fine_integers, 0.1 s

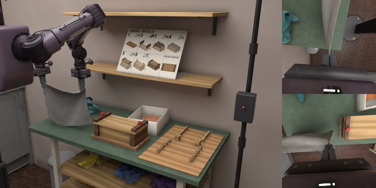R 459 -109 1143, 0 0 -100, 0 -100 0, 3. L 458 210 1118, 0 -10 -99, -100 0 0, 3. Base. Camera -702 -1145 1588, 84 46 -30, 48 -88 0
45853,-10917,114261,31392,76,31,263,45845,20981,111784,21622,-21720,1129,292,0,0,0

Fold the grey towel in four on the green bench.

45860,-10942,114283,31390,104,32,10,45850,20989,111792,21645,-21698,1130,35,-2,-1,1
